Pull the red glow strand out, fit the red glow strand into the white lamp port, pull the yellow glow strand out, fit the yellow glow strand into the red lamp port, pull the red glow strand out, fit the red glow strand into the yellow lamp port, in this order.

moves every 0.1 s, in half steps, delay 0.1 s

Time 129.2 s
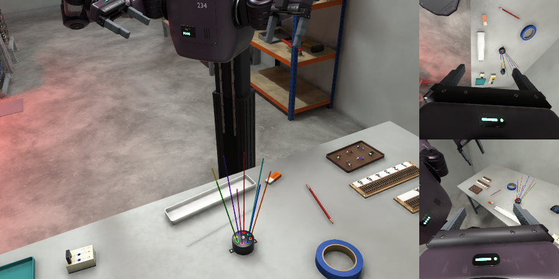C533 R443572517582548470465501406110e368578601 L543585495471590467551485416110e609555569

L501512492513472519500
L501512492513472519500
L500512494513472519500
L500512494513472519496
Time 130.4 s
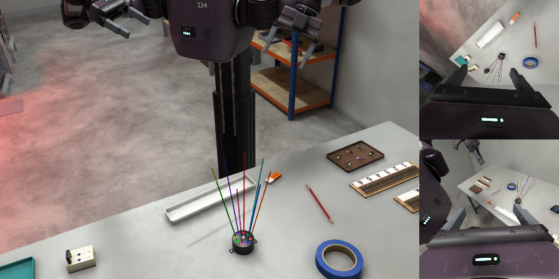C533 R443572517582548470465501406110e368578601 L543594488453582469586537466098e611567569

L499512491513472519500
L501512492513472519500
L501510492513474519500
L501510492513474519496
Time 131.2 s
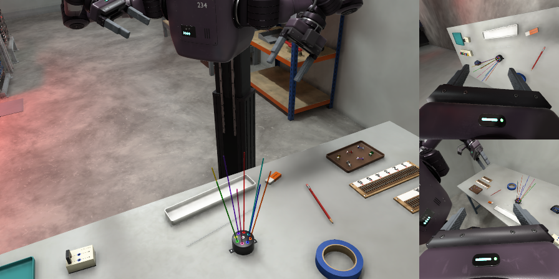C533 R443572517582548470465501406110e368578601 L543600482444574463576564512090e611576573

L495512482513472519500e501536485
L492514480513472517494e502518488
L487516475513472517500e503508484
L481520469513472517493e504508474
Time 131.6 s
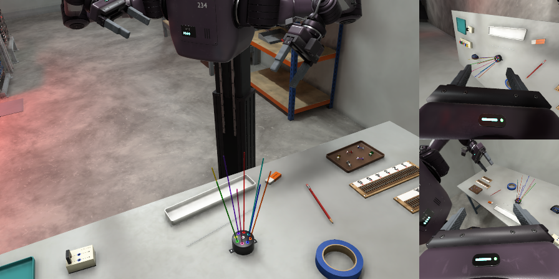C533 R443572517582548470465501406110e368578601 L541603478442570458562571534080e611583570

L476520458513472517500
L470524450514472515492
L464526444514472515500
L460526441514470515493
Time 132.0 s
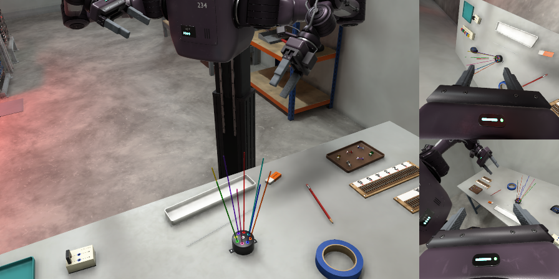C533 R443572517582548470465501406110e368578601 L536608468443568453543573553065e612583562

L461524445515470513500
L466520451517470514495
L469516458517470512500
L475512467515470511497e490492434
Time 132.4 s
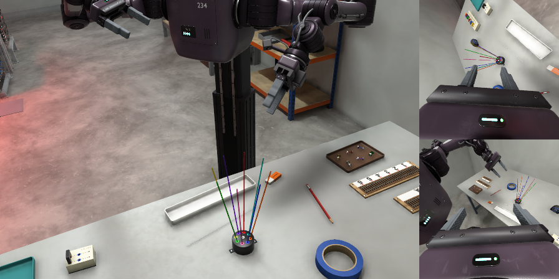C533 R443572517582548470465501406110e368578601 L528614455447567449520569570053e613580546

L478508472516470509500e487498437
L480506477518470510497
L482504479516470509500
L484508484518470508497
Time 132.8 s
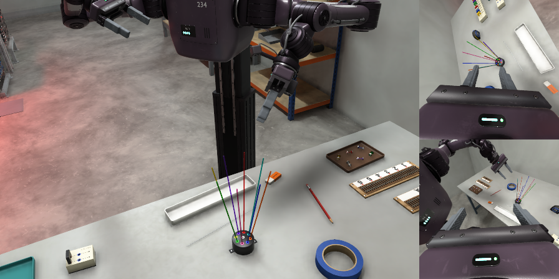C533 R443572517582548470465501406110e368578602 L523616447453570446498560580047e611578533

L484502484518470510500
L484502484518470510497
L485502487518472508500
L485502487518472508497
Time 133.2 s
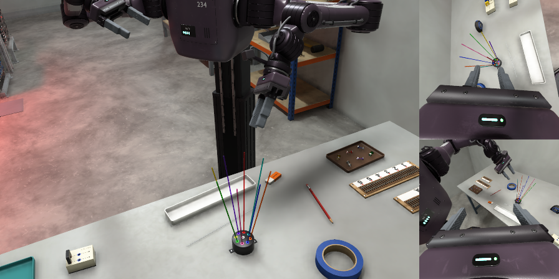C533 R443572517582548470465501406110e368578602 L519618443460574447475547585041e607576523

L485502487518470510500
L485502487518470510497
L485502489518470508500
L485502489518470508497
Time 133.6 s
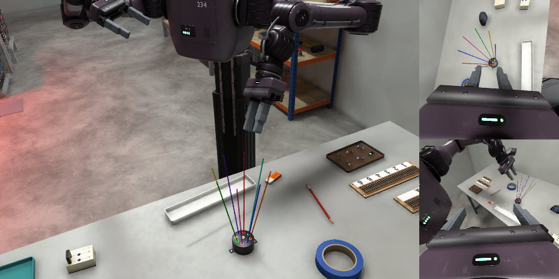C533 R443572517582548470465501406110e368578602 L516619439466579449453532582035e602574513

L485502489518470508500
L485502489518472508500
L487500489516474507500
L490500492513478506500
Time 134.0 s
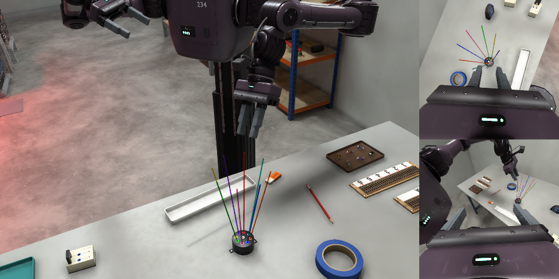C533 R443572517582548470465501406110e368578602 L513619437471584453436519574032e596572504

L494500498507488504500
L497498501502496501497
L501498503500500500497
L501498503500500500497
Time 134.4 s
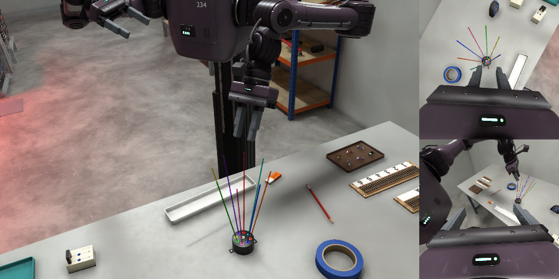C533 R443572517582548470465501406110e368578602 L511620435474586457426511566032e593571501

L501498503500500500497
L499498504
hold
hold
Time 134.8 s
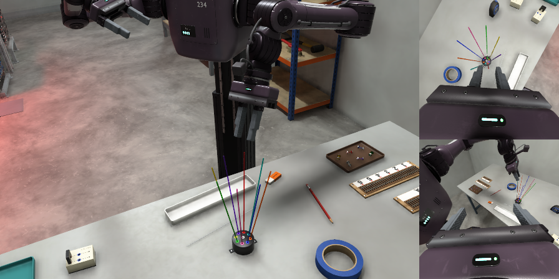C533 R443572517582548470465501406110e368578602 L511620435474586457426511566029e593571501

hold
hold
hold
L501496504
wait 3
L498510499500500500497
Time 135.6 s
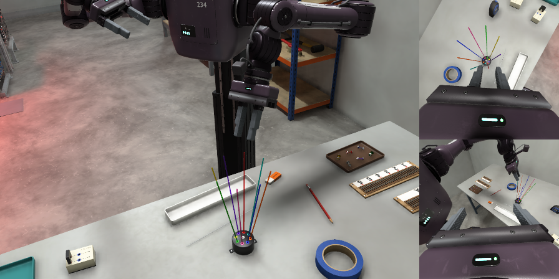C533 R443572517582548470465501406110e368578602 L512620435474586457426511566029e593571501

L496524494
L495544490
L495558488
L495556490
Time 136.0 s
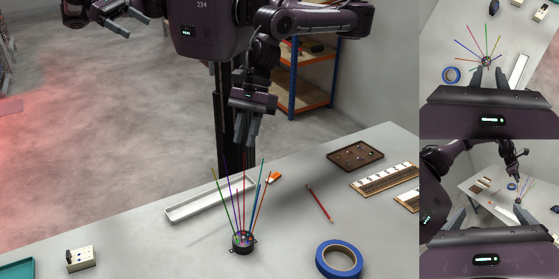C533 R443572517582548470465501406110e368578602 L511625433474586457426511566029e592572500

L496548492497500501496
L497536495
L501526498500500500500
L500512500
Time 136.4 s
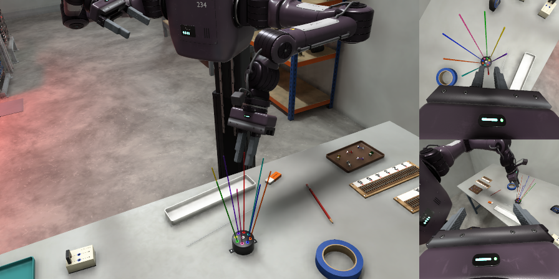C533 R443572517582548470465501406110e368578602 L510637431473586456426511566022e592574500

hold
hold
L499498504500500500478
hold
hold
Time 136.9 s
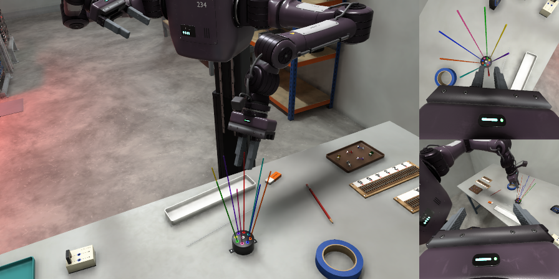C533 R443572517582548470465501406110e368578602 L510639430474586457426511566022e592574499

hold
hold
hold
hold
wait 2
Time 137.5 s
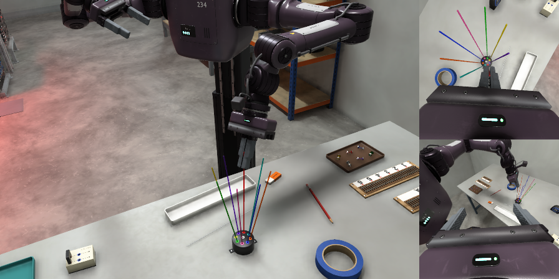C533 R443572517582548470465501406110e368578602 L510639430474586457426511566002e592574499

hold
L499496504
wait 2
L498486506
L499474508
L501464511
L501464511
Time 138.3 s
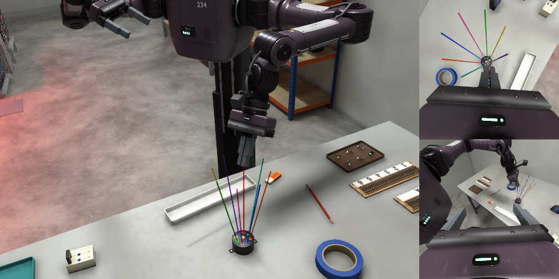C533 R443572517582548470465501406110e368578602 L510636431474586457426511566002e592574499

L501478509
hold
hold
hold
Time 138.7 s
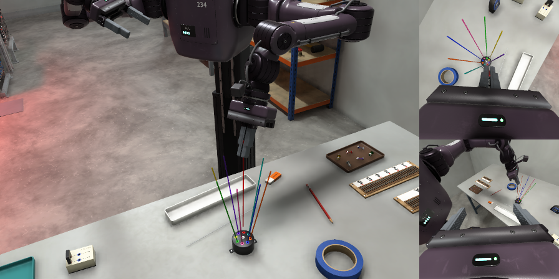C533 R443572517582548470465501406110e368578602 L510631432474586457426511566002e592573500

hold
hold
L498496493503500499500
L495496482507500498500
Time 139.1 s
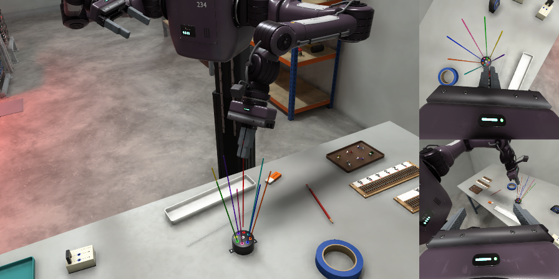C533 R443572517582548470465501406110e368578602 L510632432474586457426510566002e592573500

L493496468511500497500
L491494457516500497500
L488492452518500495500
L490492455518500495500
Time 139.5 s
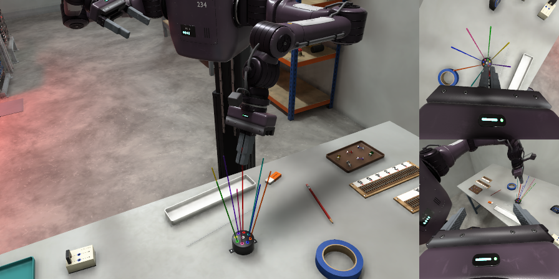C533 R443572517582548470465501406110e368578602 L509631423475591466426505567002e585573493

L492496466514500496500e443484467
L496502480507498498500e459482478
L499506491503498499500e477490488
L500510500e485492493
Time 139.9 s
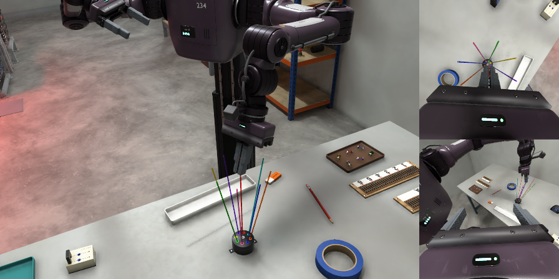C533 R443572517582548470465501406110e368578602 L507631416478594475426500567002e574570487

Le494496498
hold
hold
hold
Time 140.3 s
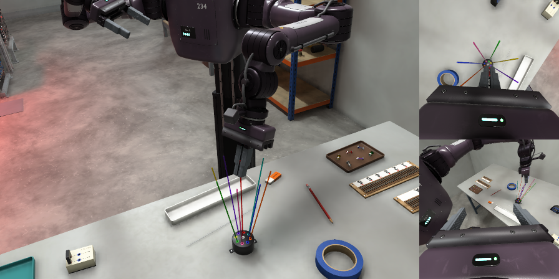C533 R443572517582548470465501406110e368578601 L507633415478594475426500567002e574569486

L501500504
L501502504
L501502504
L501502503
L501504503
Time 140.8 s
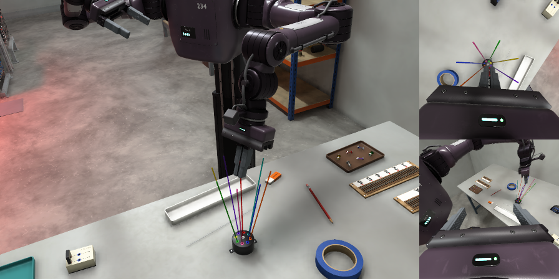C533 R443572517582548470465501406110e368578601 L507633416478594475426500567002e574569486

L501504504
L499504504
L499504502
L501506504
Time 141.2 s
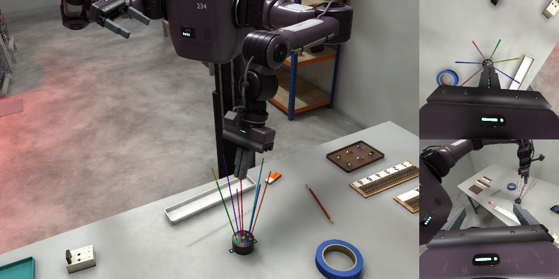C533 R443572517582548470465501406110e368578601 L507635416478594475426500567002e574569486

L501508504
L501508504
L499508502
L499510502
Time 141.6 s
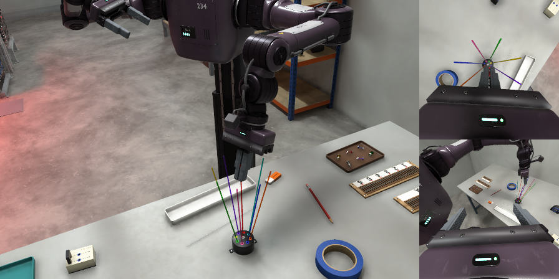C533 R443572517582548470465501406110e368578601 L507636416478594475426500567002e574570487

hold
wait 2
L501498503
hold
hold
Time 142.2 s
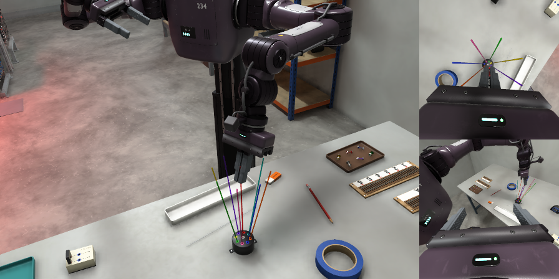C533 R443572517582548470465501406110e368578601 L507637416478594475426500567002e574570486

hold
L499498504500500500520
hold
hold
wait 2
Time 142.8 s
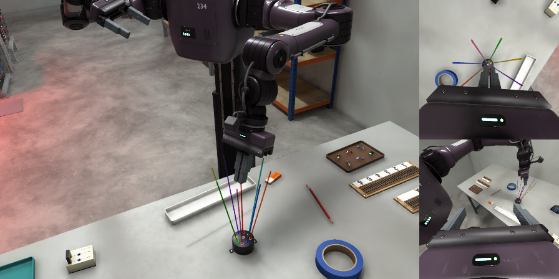C533 R443572517582548470465501406110e368578601 L507637416478594475426500567010e574570486

hold
L501494503
L501484504
L501466504
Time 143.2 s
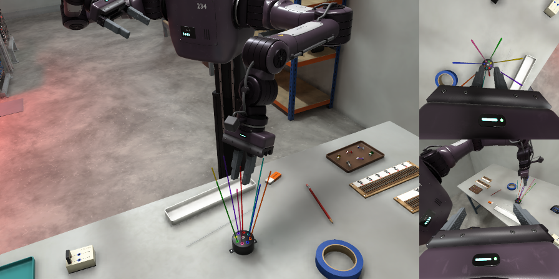C533 R443572517582548470465501406110e368578601 L507637416478594475426500567022e574570486

L499444504e487474496
L490432505499500497500e480458496
L467438510496500492500e463452490
L444456516492500485500e440452483
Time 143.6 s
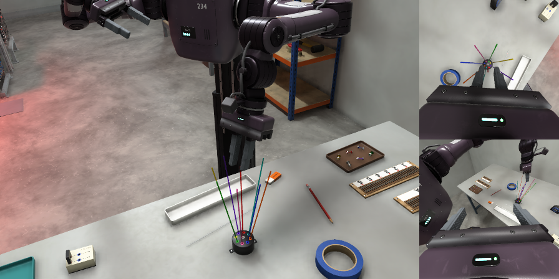C533 R443572517582548470465501406110e368578601 L506625416479594474426502567022e573565486

L422480519490500480500e420444482
L425510518489500482500e416448485
L456544511492500487500e445482488
L490564505496500492500e474512489
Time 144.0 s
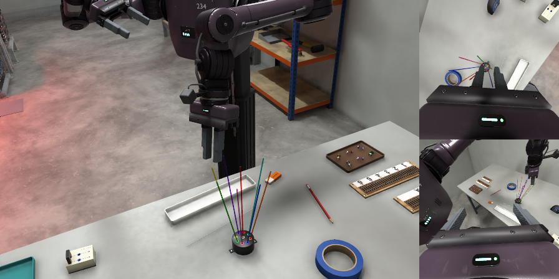C533 R443572517582548470465501406110e368578601 L491624419491594468427516567022e559554483

L510562501e492518493
L513548500e497518495
L510536501e500524494
L506524502e498524493
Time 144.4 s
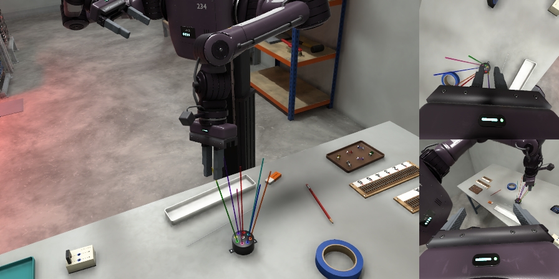C533 R443572517582548470465501406110e368578601 L492636418493594467427518566022e557556482

L501510503e497510497
hold
hold
L501496504500500500478
